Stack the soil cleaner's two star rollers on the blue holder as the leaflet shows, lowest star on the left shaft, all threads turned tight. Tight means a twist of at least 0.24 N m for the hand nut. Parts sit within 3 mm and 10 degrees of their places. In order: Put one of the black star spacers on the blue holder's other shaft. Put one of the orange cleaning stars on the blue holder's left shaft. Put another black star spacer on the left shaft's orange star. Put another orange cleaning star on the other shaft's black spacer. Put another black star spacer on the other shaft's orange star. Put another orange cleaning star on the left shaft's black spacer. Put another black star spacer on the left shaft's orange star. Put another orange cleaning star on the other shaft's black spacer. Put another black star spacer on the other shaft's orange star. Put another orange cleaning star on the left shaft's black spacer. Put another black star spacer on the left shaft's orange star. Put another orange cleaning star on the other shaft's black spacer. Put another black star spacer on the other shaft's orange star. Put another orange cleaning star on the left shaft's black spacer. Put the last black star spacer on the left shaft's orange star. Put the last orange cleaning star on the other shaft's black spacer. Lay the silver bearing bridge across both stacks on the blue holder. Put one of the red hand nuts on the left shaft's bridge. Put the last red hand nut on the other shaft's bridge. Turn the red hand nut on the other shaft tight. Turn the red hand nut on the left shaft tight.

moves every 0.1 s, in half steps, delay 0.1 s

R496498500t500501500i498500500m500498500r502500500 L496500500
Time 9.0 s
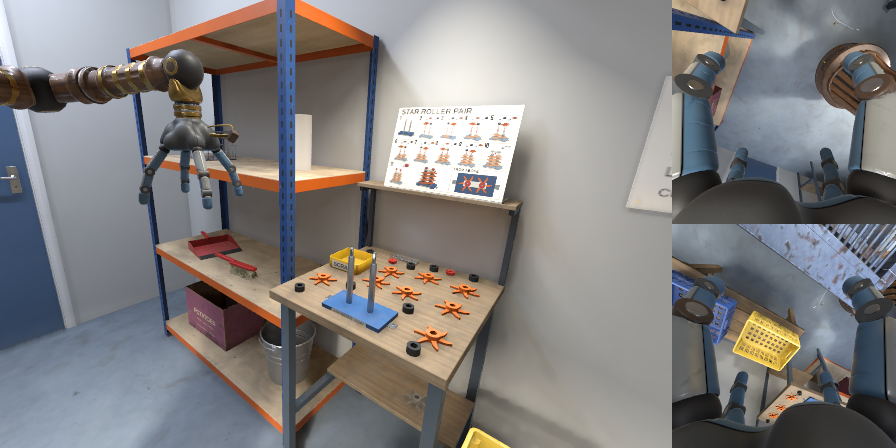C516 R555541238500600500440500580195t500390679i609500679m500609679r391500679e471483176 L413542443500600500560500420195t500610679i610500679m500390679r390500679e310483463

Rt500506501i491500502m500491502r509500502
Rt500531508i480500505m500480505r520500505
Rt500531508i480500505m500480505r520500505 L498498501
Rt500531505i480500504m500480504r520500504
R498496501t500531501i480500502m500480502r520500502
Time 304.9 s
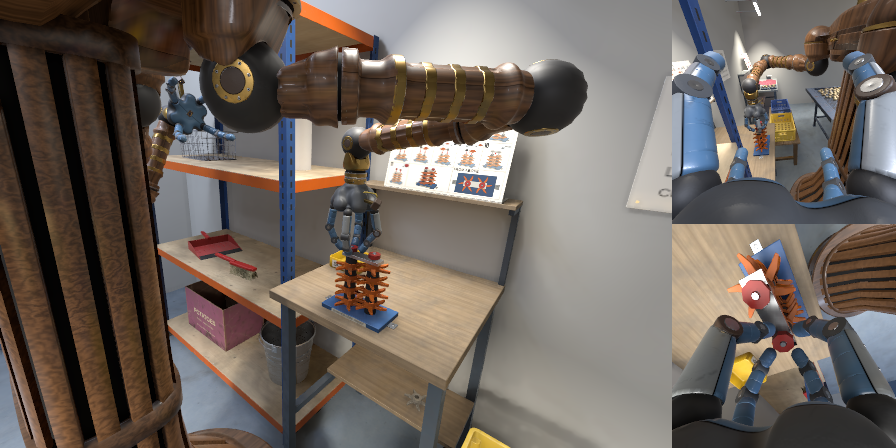C516 R514578458500600500401500515042t500469678i531500679m500531678r470500679e578484380 L398490503572496431447432449195t500610679i610500679m500390679r390500679e331580497

R500498496500406500500
R501498497500406500500e497478508
R499500498500406500500
R499498498500406500500e499476507
R499498498500406500500
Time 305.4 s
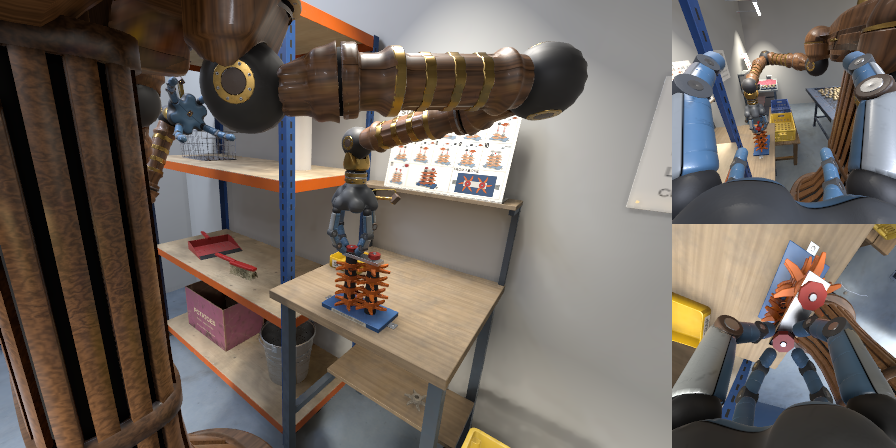C516 R514578458500600500428500431042t500469678i531500679m500531678r470500679e577479382 L398490503573496431447432449195t500610679i610500679m500390679r390500679e331580498

R499500498500406500500
R499500498500406500500e500482504
R501498497501406502500
R500498496500406500500e497480504
R501498497502418499500
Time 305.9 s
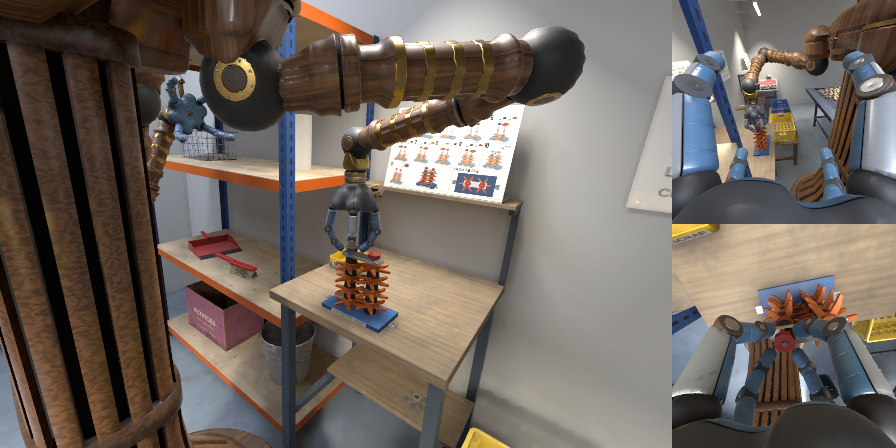C516 R514578458500600499510499401042t500469678i531500679m500531678r470500679e577473383 L398490503572496431447432449195t500610679i610500679m500390679r390500679e331580498

R499498498500454500500
hold
hold
hold
hold
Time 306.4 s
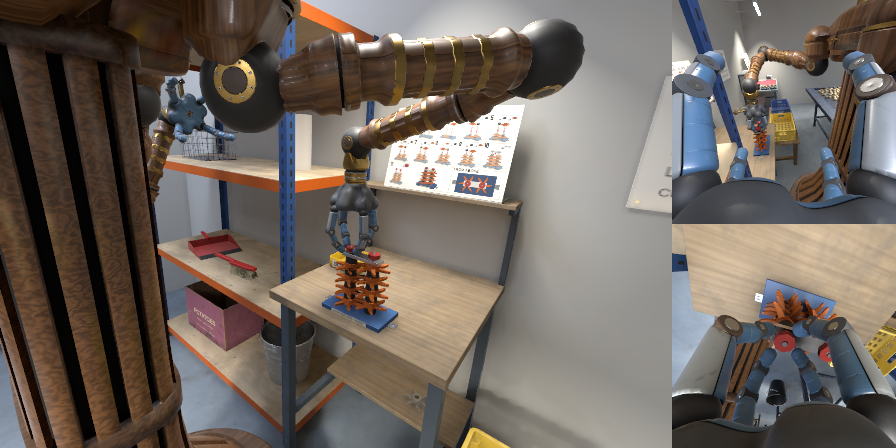C516 R514578458501600499539499408042t500469678i531500679m500531678r470500679e577472384 L398490503572496431447432449195t500610679i610500679m500390679r390500679e331580498

Rt500503500i496500500m500497500r504500500
Rt500508500i495500500m500491500r505500500
R499498498500502500500t500504501i494500500m500494501r505500500
R499498498500504500500t500504500i494500500m500495500r505500500
R499500498502506499500i497500500m500499500r502500500
R499500498503516501500t500507497i490500495m500489495r509500496
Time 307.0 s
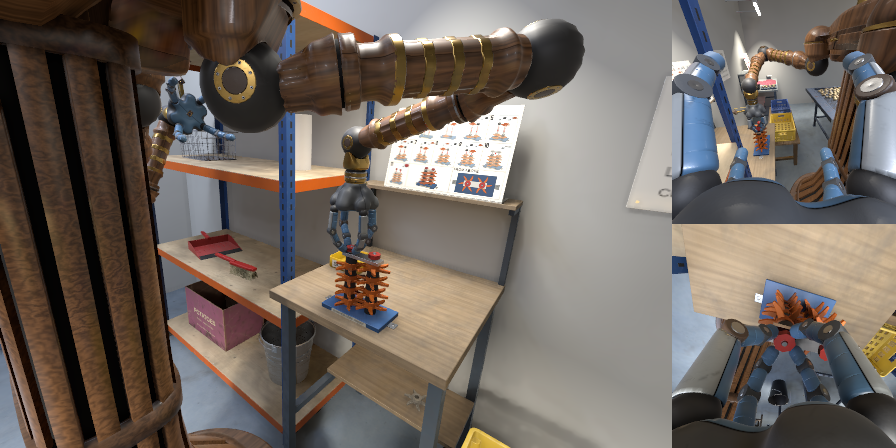C516 R514578458501600500536499407030t500476679i525500680m500525680r476500679e577473384 L398490503572496431447432449195t500610679i610500679m500390679r390500679e331580498

R498500496501546502500t500512493i481500489m500480489r517500490e502508495
R498500496500578500500t500515492i477500486m500475486r522500487
R499498498500590500500t500517490i475500484m500474484r523500485
R499498498500592500500t500518489i472500482m501472482r526500484e503518496
R498498496500592500500t500520488i470500481m501469480r528501482
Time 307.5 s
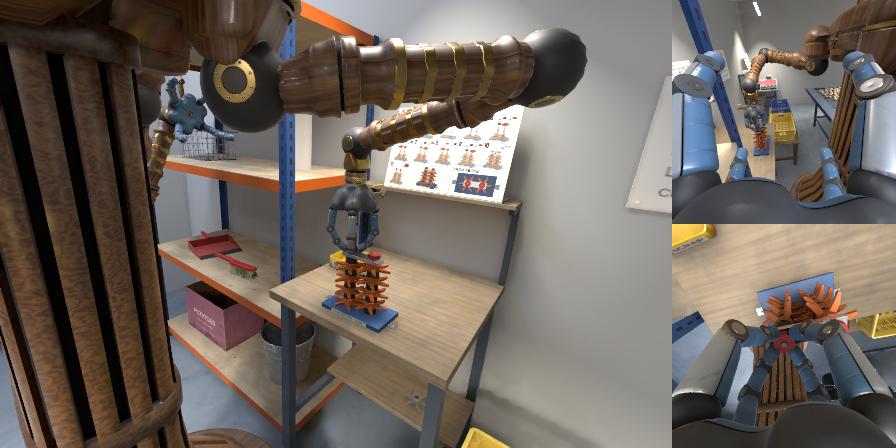C516 R514579458500600500469500405025t500477678i523500678m499523678r478499677e577477382 L398490503572496431447432449195t500610679i610500679m500390679r390500679e331580498

R498496496500592500500
R498496496500594500500e501516497
R498496496500594500500
R498496496500592500500
R498496496500592500500e501518497
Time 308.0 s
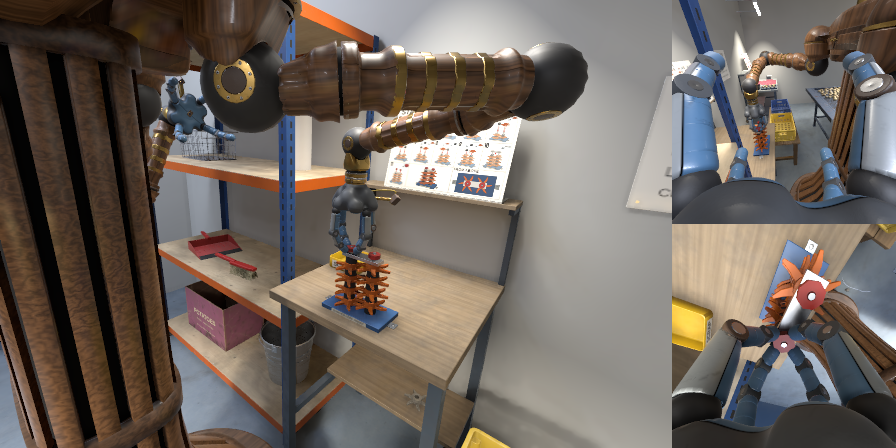C516 R514579458500600500406500465025t500477678i523500678m499522678r478499677e578482380 L398490503573496431447432449195t500610679i610500679m500390679r390500679e331580498

R498496496500592500500
R496496497500592500500
R498496496500592500500e502520495
R498496496500592500500
R496496497500592500500
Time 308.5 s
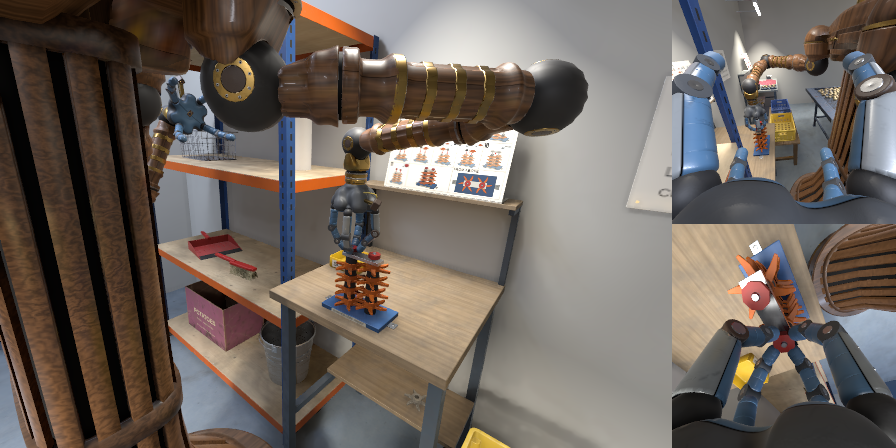C516 R514579458501600500414501550025t500477678i523500678m499522678r478499677e578488379 L398490503572496431447432449195t500610679i610500679m500390679r390500679e331580497

R496496497500592500500e502522495
R496496497500592500500
R496496497500592500500
R496496497500592500500e500524496
R496496497500594500500
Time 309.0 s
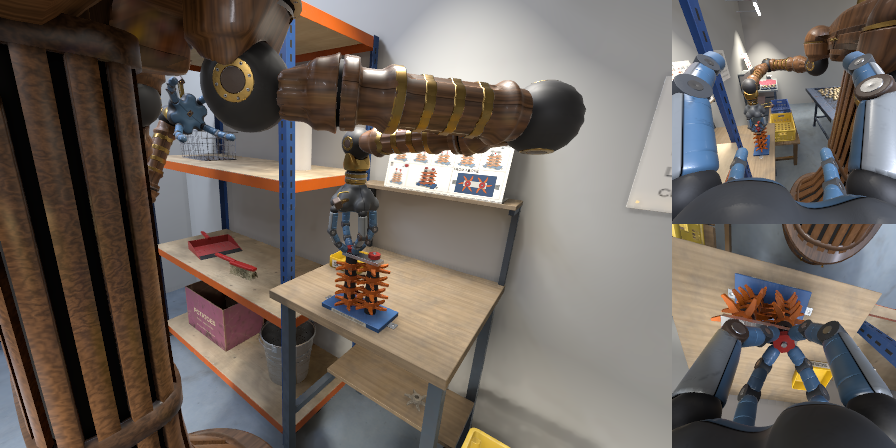C516 R514579458501600500485500599025t500478678i523500678m499523678r478499677e578495378 L398490503572496431447432449195t500610679i610500679m500390679r390500679e331580498

R496496497500594500500e498526496
R496494497502592499500t500520488m503470481r528502482
R496494497502594499500e499524494
R496496497501592502500
R497494499501558502500
